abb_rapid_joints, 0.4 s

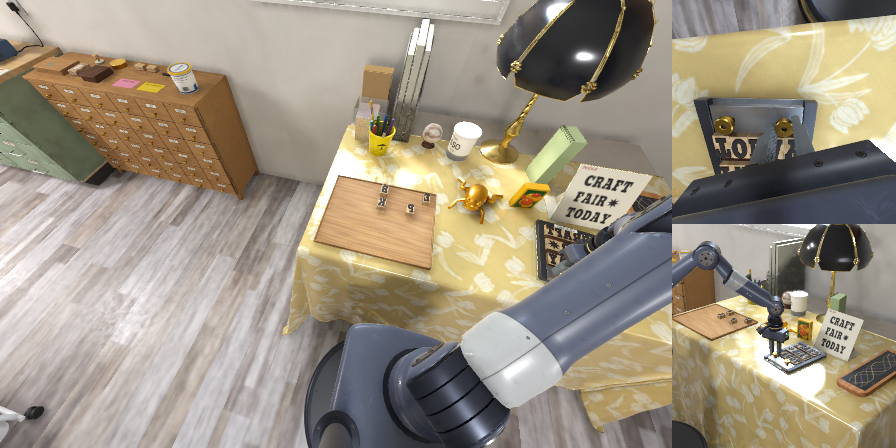R joints 43 64 60 0 56 125, 481 -399 47, 0 -1 -100, -20 98 -1, 24. Torso joints 498. Base. Camera 10 171 751, 54 15 -83, 26 -96 0
MoveAbsJ [43.4,63.8,59.5,-0.1,56.1,125.0], vmax, fine, tool0;
g_MoveTo 23.8;
Set_torso [497.8];
Set_base [0.0,0.0,0.0];

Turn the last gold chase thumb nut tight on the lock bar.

MoveAbsJ [43.3,63.9,59.6,-0.2,55.9,159.7], vmax, fine, tool0;
g_MoveTo 38.8;
Set_base [-0.1,-0.2,0.0];
